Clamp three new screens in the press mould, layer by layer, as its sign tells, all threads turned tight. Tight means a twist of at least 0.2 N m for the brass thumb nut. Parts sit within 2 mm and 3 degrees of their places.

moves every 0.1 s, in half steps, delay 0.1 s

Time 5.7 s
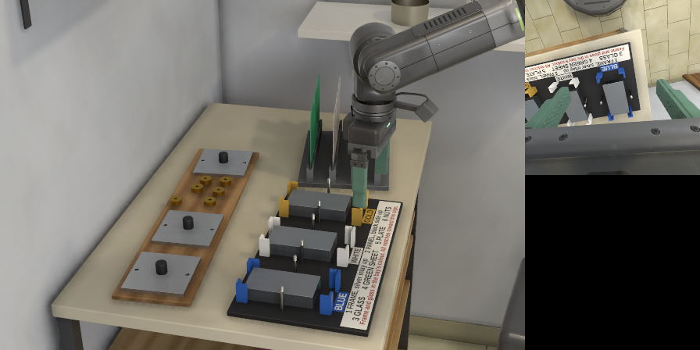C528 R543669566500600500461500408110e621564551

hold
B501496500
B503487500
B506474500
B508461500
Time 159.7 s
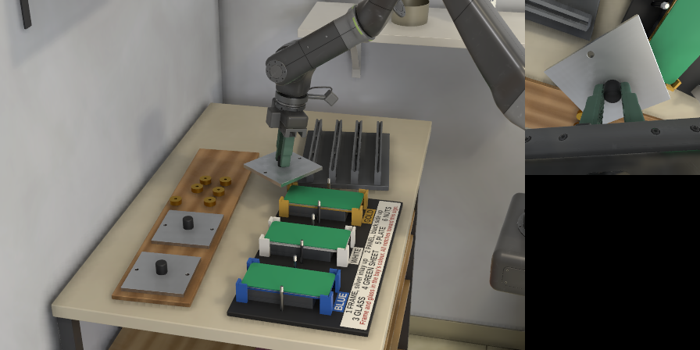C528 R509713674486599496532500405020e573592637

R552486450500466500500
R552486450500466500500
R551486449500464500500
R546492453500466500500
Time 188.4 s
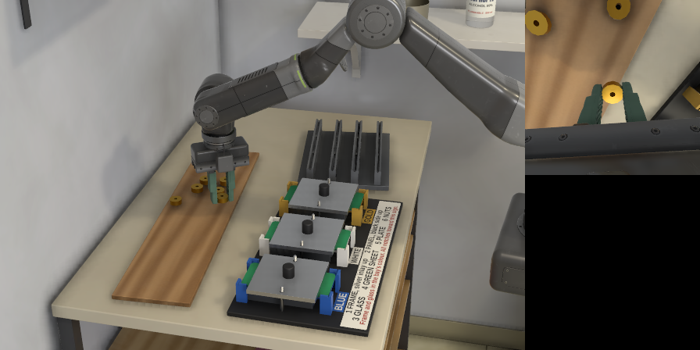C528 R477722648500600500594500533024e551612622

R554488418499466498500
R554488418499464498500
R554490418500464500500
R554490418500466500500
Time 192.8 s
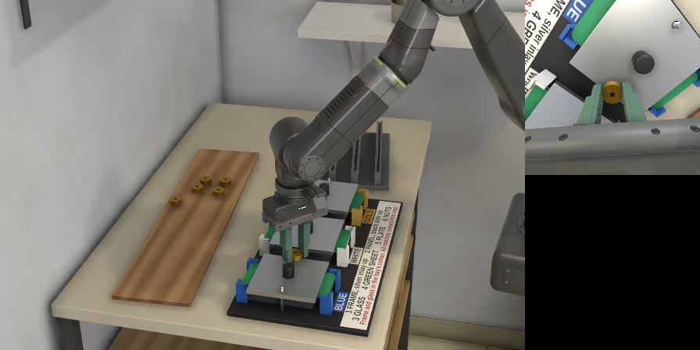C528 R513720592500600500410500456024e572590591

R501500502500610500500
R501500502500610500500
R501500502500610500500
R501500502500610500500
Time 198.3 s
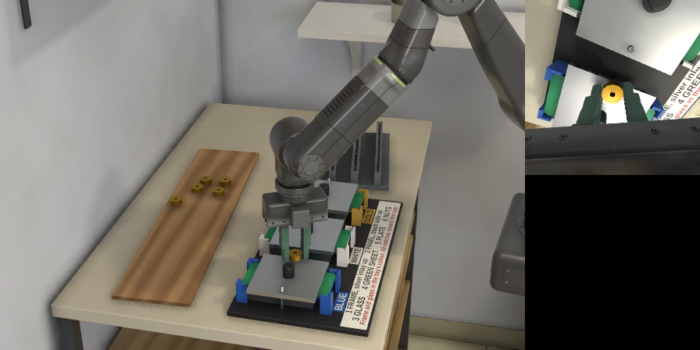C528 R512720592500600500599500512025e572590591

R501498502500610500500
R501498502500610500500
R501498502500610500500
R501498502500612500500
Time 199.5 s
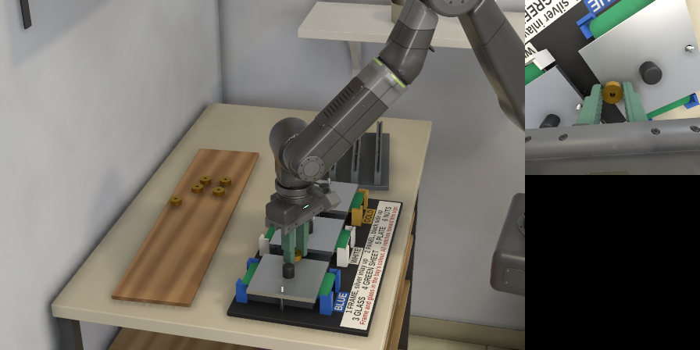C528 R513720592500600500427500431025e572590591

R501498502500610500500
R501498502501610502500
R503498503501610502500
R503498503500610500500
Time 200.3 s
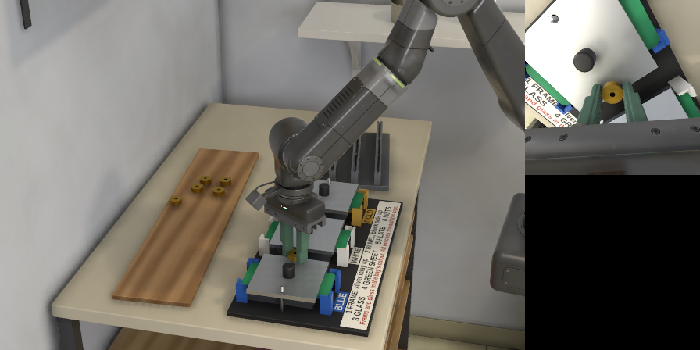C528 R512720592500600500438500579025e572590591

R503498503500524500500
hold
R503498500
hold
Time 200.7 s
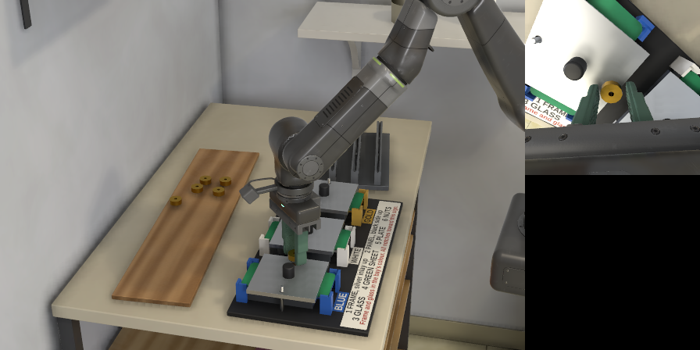C528 R512720592500600500455500589033e572590591

hold
hold
hold
R501498502500454500500
R501498502500408500500
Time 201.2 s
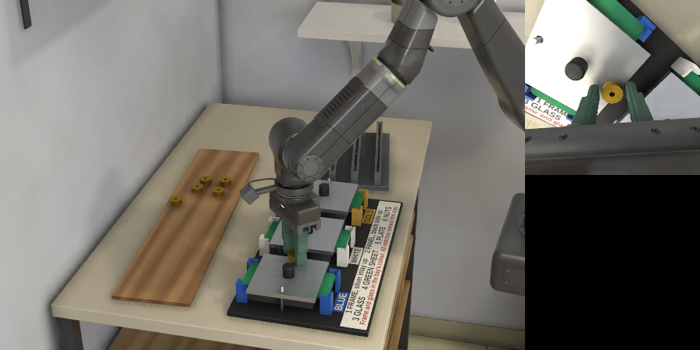C528 R512720592501600500451500587033e572590591

R503498500500392500500
R504498502498390501500
R504498502498388501500
R501498502500390500500
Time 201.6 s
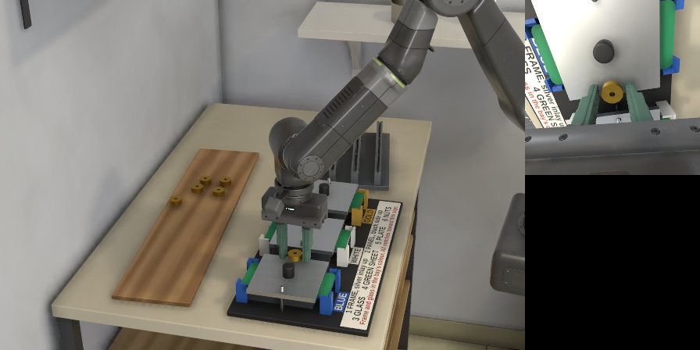C528 R512720592500600500403500524033e572590591

R503498500500390500500
R503498500500390500500
R503498500500390500500
R501498502500390500500
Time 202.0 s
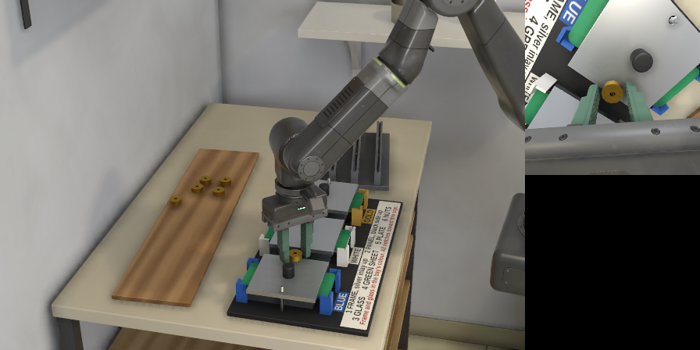C528 R512720592500600500417500444033e572590591

R501498502500390500500
R501498502500390500500
R503498500500388500500
R504498502498388501500
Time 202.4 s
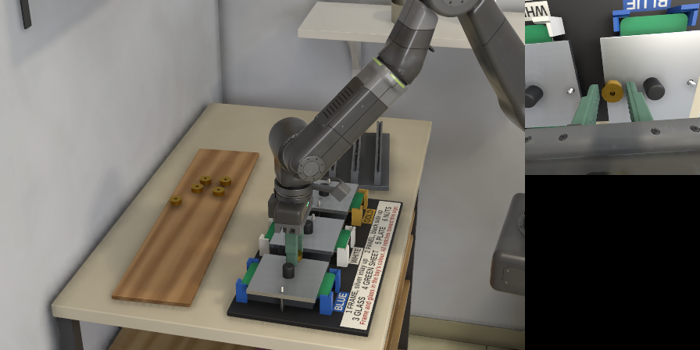C528 R512720592500600500486500401033e572590591

R504498502498390501500
R503498500500390500500
R503498500500390500500
R501498502500390500500
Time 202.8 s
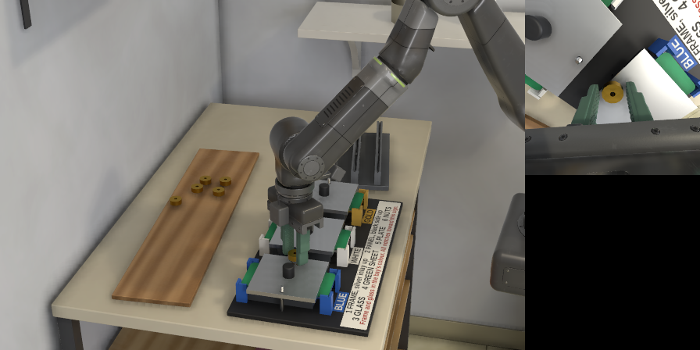C528 R512720592500600500564500423033e572590591

R501498502500390500500
R503498500501390502500
R503498500501390502500
R503498500500390500500
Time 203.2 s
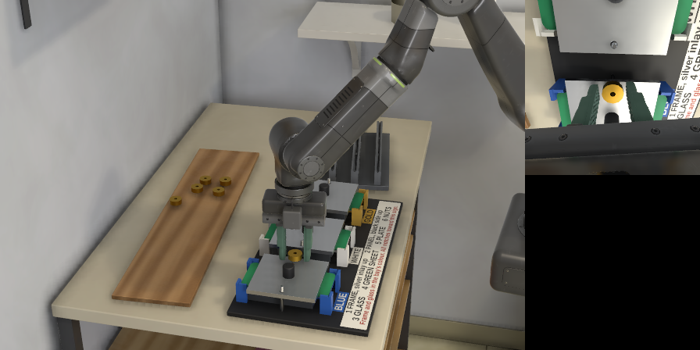C528 R512720592500600500600500496033e572590591

R501498502500390500500
R503498503500390500500
R504498502500390500500
R503498500500390500500
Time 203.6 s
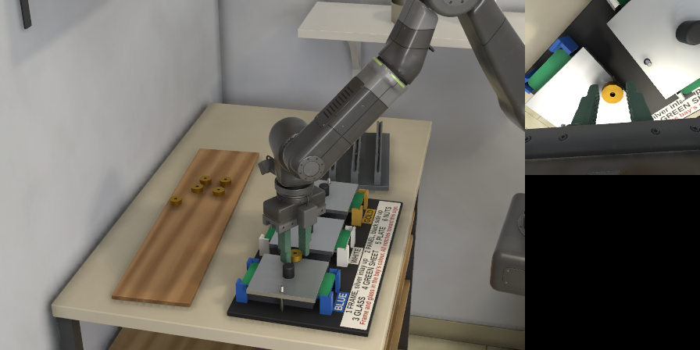C528 R512720592500600500570500571033e572590591

R503498500500388500500
R501498502500396500466
R501498502498436501500
hold
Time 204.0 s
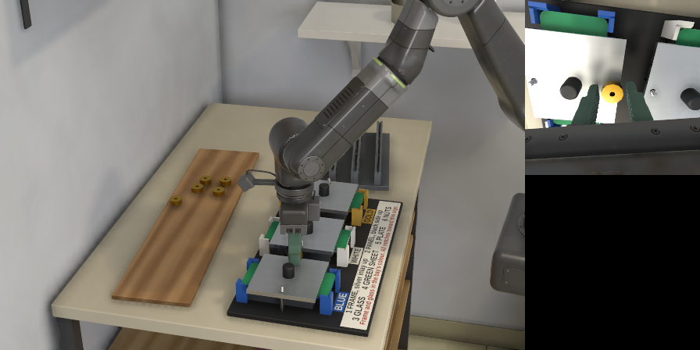C528 R512720592500600500501500600033e572590591

hold
hold
hold
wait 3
R504498502500546500500
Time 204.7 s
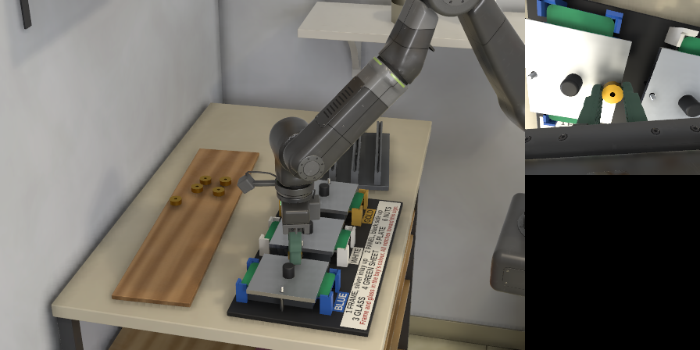C528 R512720592500600500497500600025e572590591

R504500502500592500500
R504498502500608500500
R503498500500610500500
R503498500499612498500
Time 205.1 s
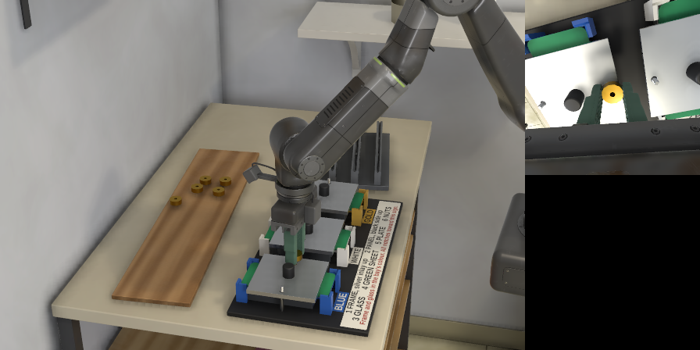C528 R512720592500600500549500587025e572590591

R503500500499610498500
R503500500500610500500
R501498502500610500500
R501498502500610500500
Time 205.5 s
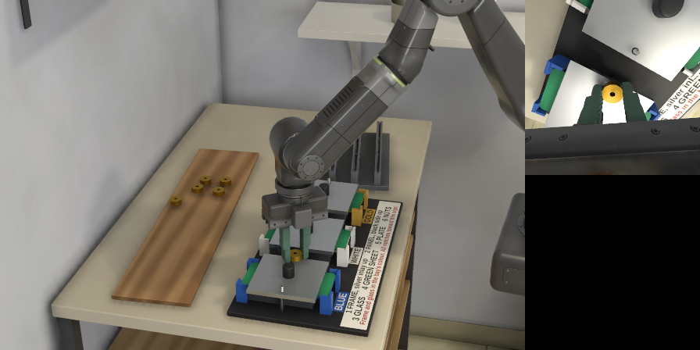C528 R512720592500600500598500522024e572590591

R501498502500610500500
R501498502500610500500
R501498502500610500500
R501498502500610500500
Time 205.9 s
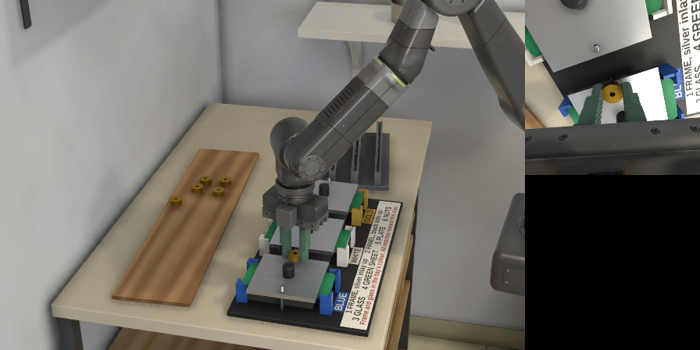C528 R513720592500600500582500443024e572590591

R501498502500610500500
R501498502500610500500
R501498502500610500500
R501498502500610500500
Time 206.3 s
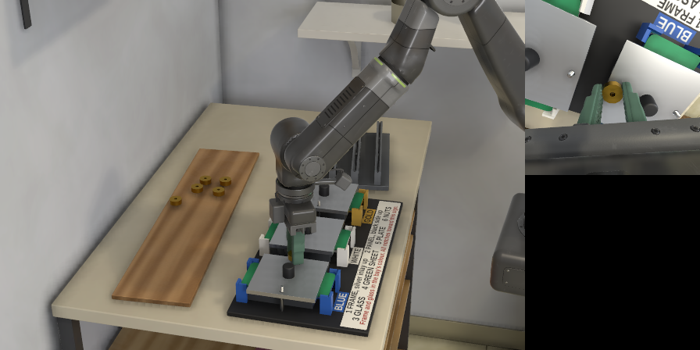C528 R513720592500600500513500401024e572590591

R501498502500610500500
R501498502500610500500
R501498502500610500500
R501498502500610500500
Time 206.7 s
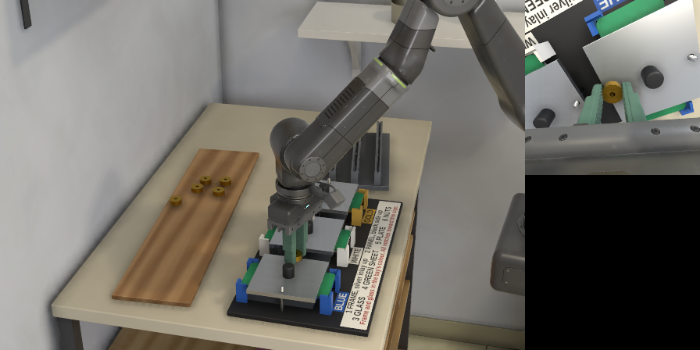C528 R513720592500600500435500424024e572590591

R501498502500610500500
R501498502500612500500
R503498503500612500500
R503498503498610501500
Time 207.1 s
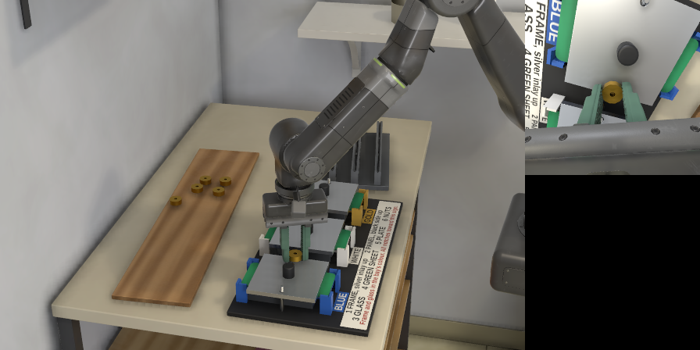C528 R513720592500600501400500497024e572590591

R503498503500610500500
R503498503500610500500
R503498503500602500510
R503498503500564500500
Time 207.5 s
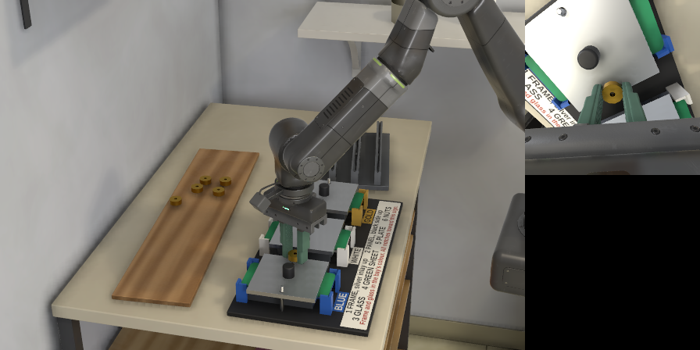C528 R512720592500600500430500572024e572590591

R503498503500524500500
hold
hold
hold
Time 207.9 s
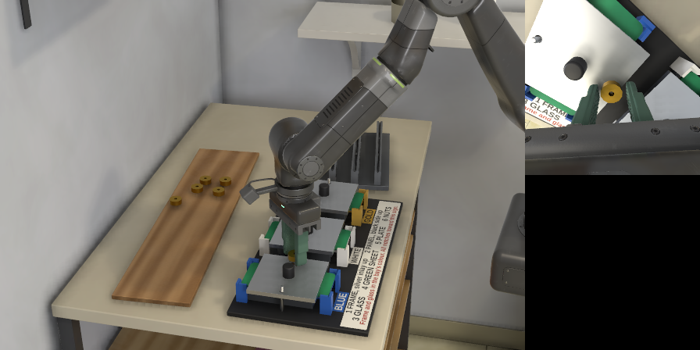C528 R512720592500600500454500589034e572590591

hold
hold
R503498500500458500500
R503498500500416500500
R503498500500400500500
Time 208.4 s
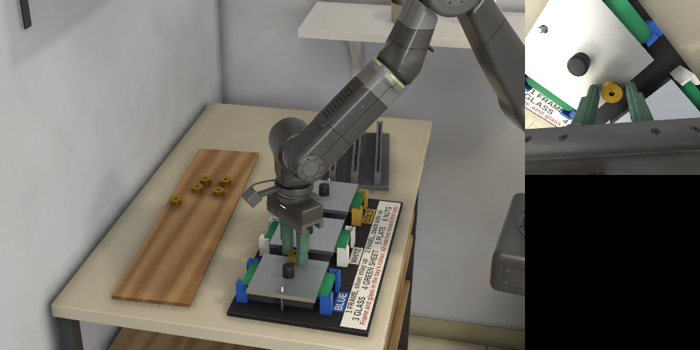C528 R512720592501600500436500577034e572590591

R503500500500398500500
R503498500498398501500
R501498502498398501500
R501498502500398500500
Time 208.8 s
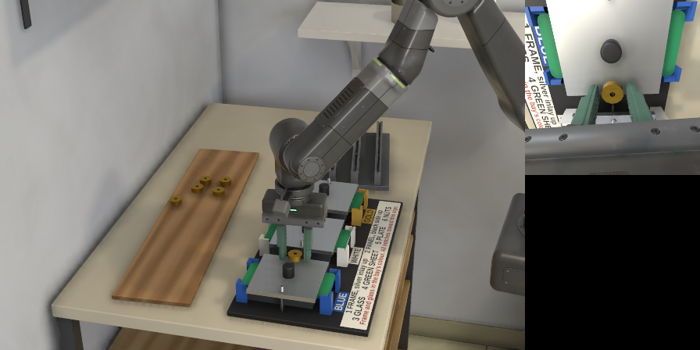C528 R512720592500600500401500511034e572590591

R503498500500398500500
R503498500500400500500
R503498503500400500500
R501498502500398500500
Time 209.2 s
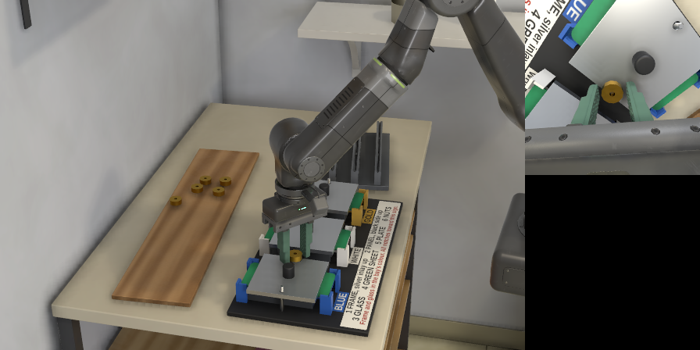C528 R512720592500600500421500439034e572590591

R503498500500398500500
R503498500500398500500
R503498500500398500500
R501498502500400500500
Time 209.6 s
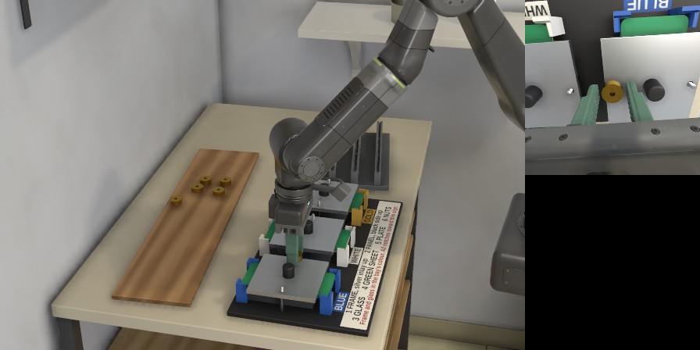C528 R512720592500600500486500401034e572590591

R501498502500400500500
R504498502500398500500
R504498502500398500500
R503498500500398500500
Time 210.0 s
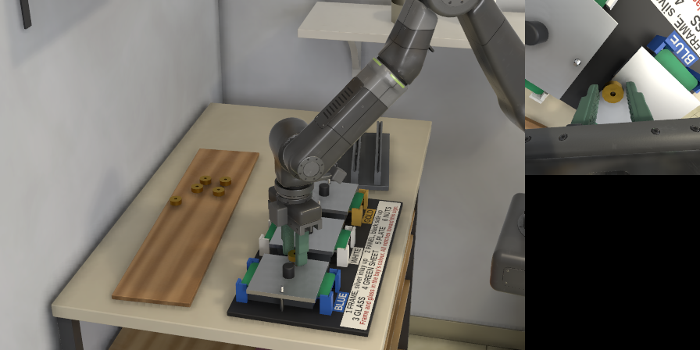C528 R513720592500600500559500419034e572590591

R501498502498400501500
R501498502498400501500
R503498500500398500500
R503498500500398500500
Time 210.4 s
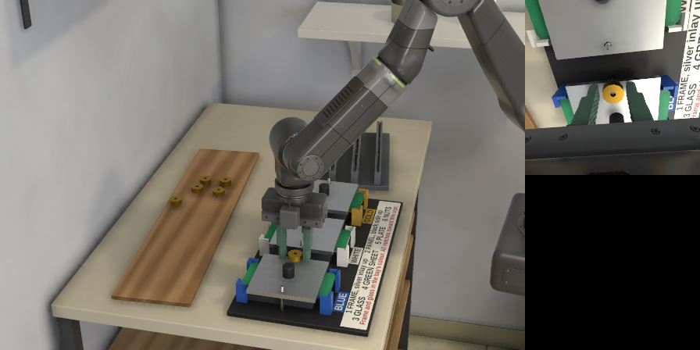C528 R512720592500600500598500482034e572590591

R503498500500406500466
R503498503501442502500
hold
R503498500
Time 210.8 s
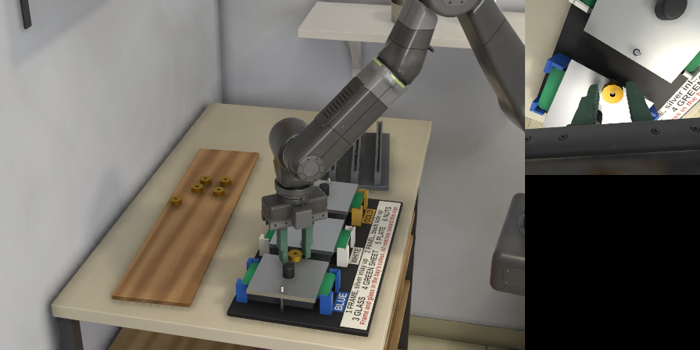C528 R512720592500600500593500536030e572590591

hold
hold
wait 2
R503498500500546500500
R503498500500592500500
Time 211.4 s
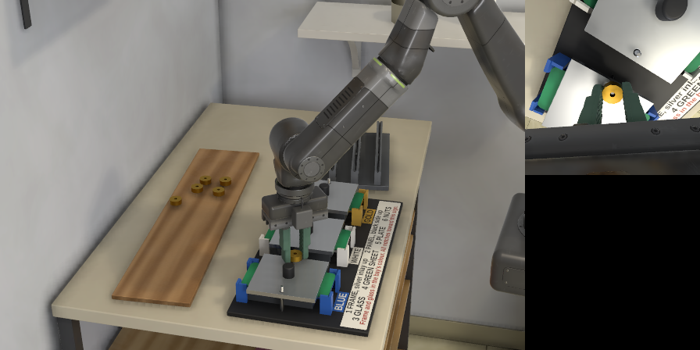C528 R512720592500600500595500532024e572590591

R503498500500608500500
R503498500500610500500
R503498500498610501500
R500498500498610501500
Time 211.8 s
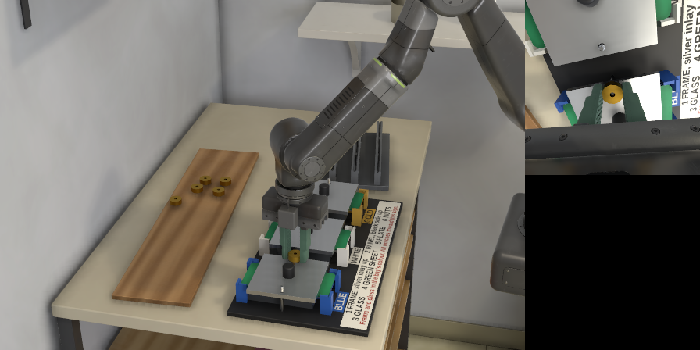C528 R513720592500600500588500453024e572590591

R500498500500610500500
R500498500500610500500
R500498500498610501500
R500498500498612501500
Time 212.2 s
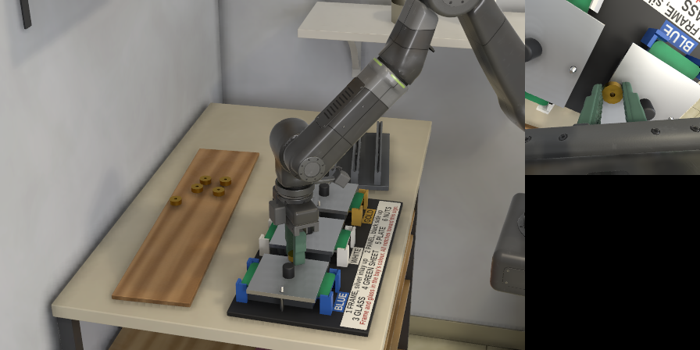C528 R513720592500600500525500403024e572590591

R501498502500612500500
R500498503500610500500
R500498503500610500500
R500498503501610502500
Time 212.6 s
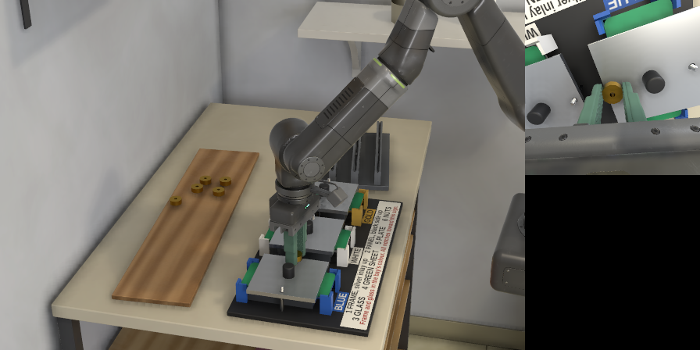C528 R513720592500600500444500417024e572590591

R500498503501610502500
R500498503500610500500
R501498504500610500500
R503498503501610502500
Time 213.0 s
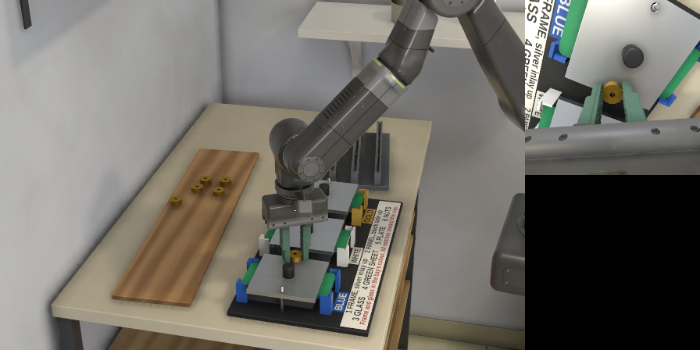C528 R513720592500600500401500485024e572590591

R503498503501612502500
R503498503500612500500
R503498503500610500500
R503498503500602500510
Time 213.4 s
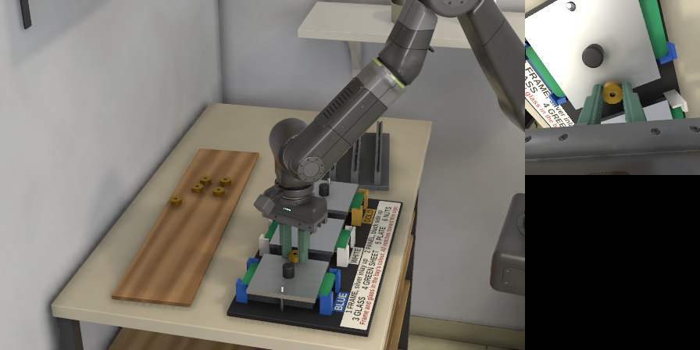C528 R512720592500600500423500564024e572590591

R503498503500564500500
R503498503500524500500
hold
hold
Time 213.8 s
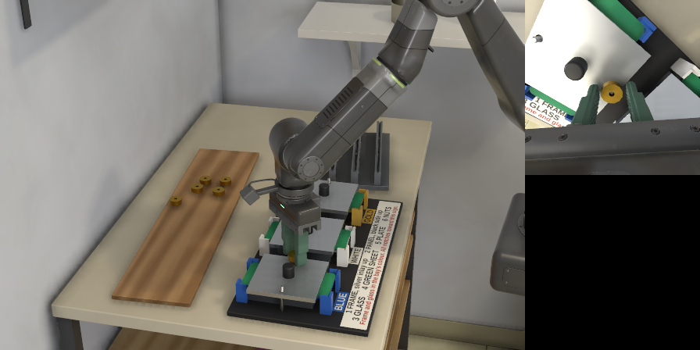C528 R512720592500600500453500588034e572590591

hold
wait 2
R503498500500456500500
R503498500500410500500
R503498500500394500500
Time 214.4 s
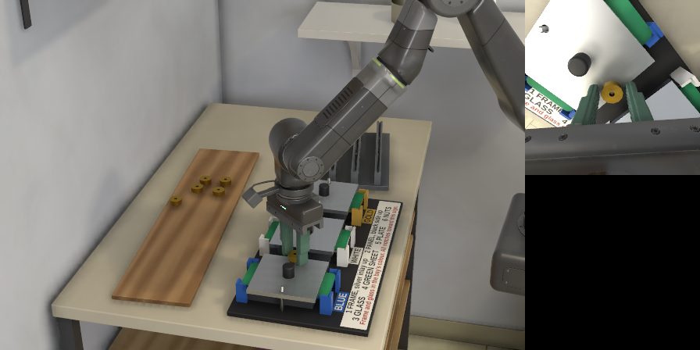C528 R512720592500600500434500575034e572590591

R504498502500394500500
R503498503500392500500
R501496502500400500500
R501486502500436500500
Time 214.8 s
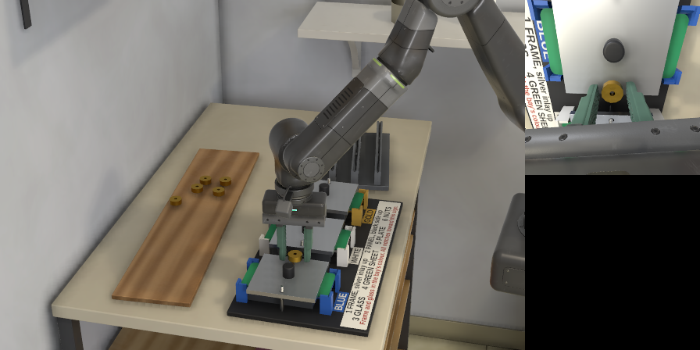C528 R512720592500600500400500505034e572590591

R500474503501470502508
R490464516501484502500
R478462529501482502500
R462476551503478503500
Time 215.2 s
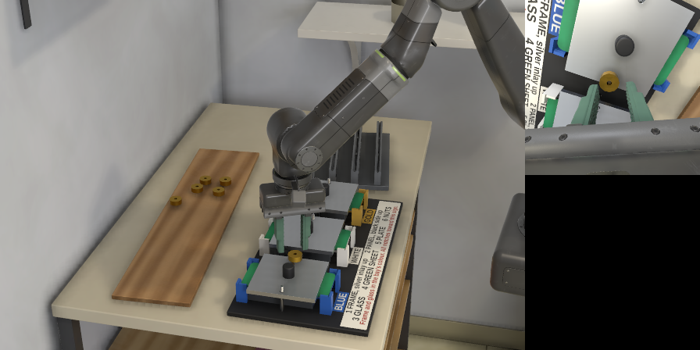C528 R511714594500600501402500479034e574588592

R446492566503478503500
R438504576504478502500
R437506577504476502500
R437506577503476503500
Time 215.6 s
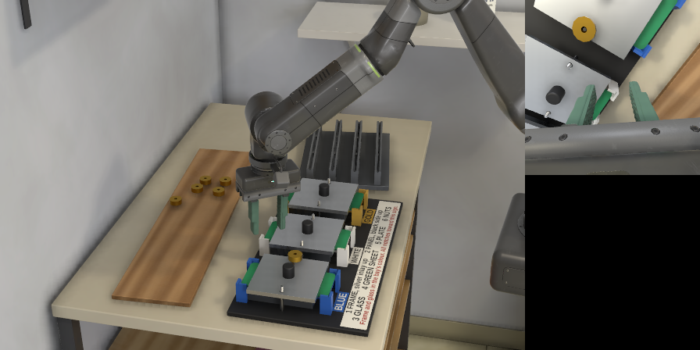C528 R498713609498600503407499463042e569591599

R435506578504476505500
R435506578505476503500
R436506576504476502500
R436506576503476503500
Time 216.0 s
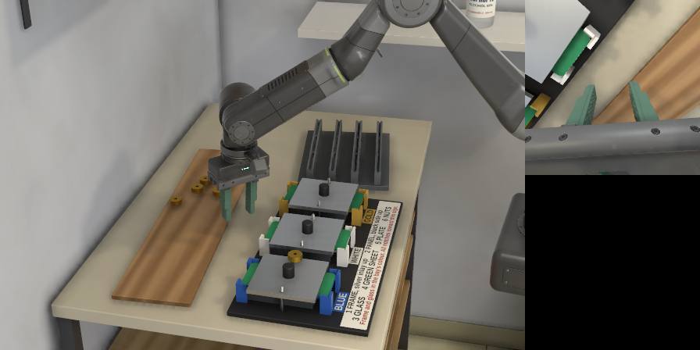C528 R484715626495600505416499446042e560599607

R437506577504476505500
R437506577504476505500
R436506576504476502500
R436506576504476502500
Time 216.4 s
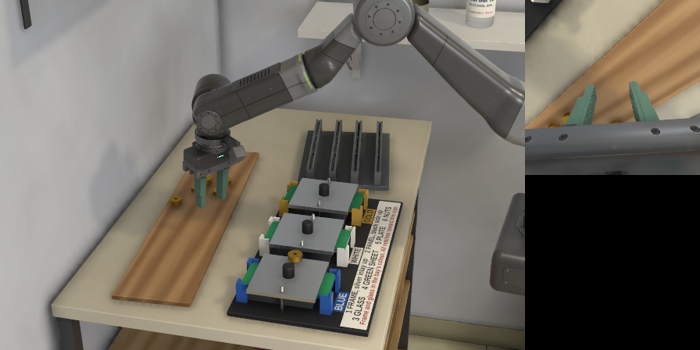C528 R469717642493600506427499431042e552610615

R436506576504476505500
R440506574504478505500
R446506566503480503500
R458504549503484503500
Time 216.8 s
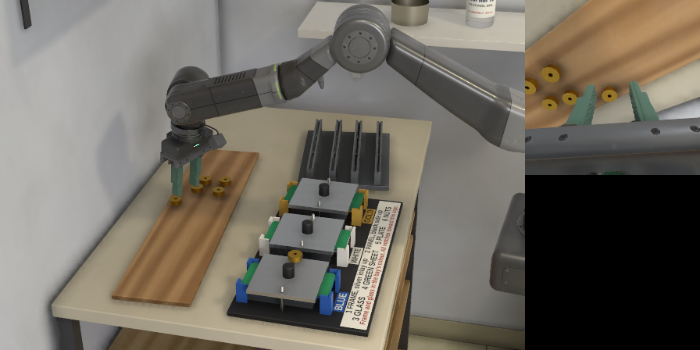C528 R455718659490599507440500420042e544625624

R475502532503490503500
R489498515
hold
R503498500500500500500
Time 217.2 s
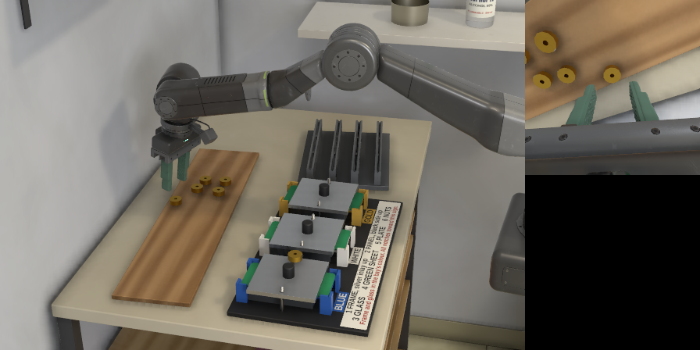C528 R450719665488599508446500416042e540635628

hold
R503502500
R502514499
R503526497
R503538497
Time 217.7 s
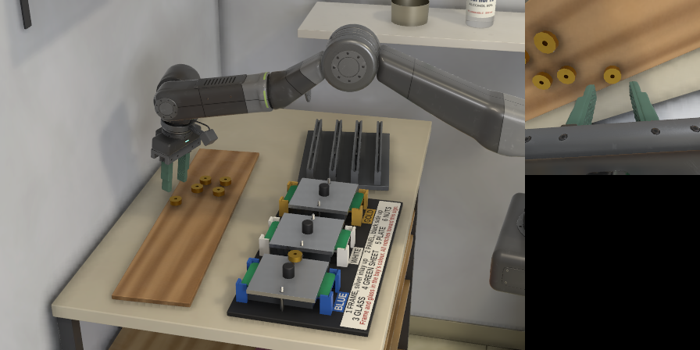C528 R450720665488599508446500416042e540636628

R503544500
R503536500
R501520502
R502506499
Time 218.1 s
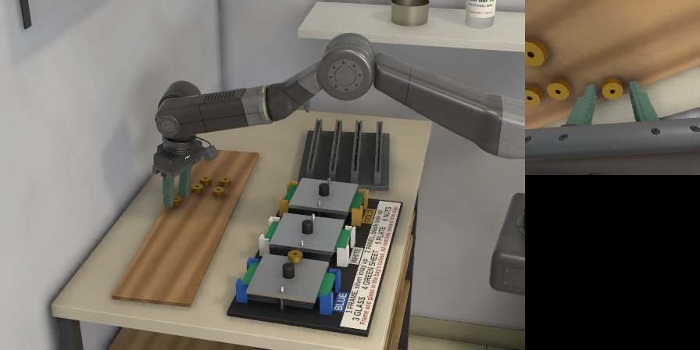C528 R450729664488599508446500416042e538640628

hold
R503498500
hold
R503498500500500500460
R502498499500500500460
R502498499500500500460
hold
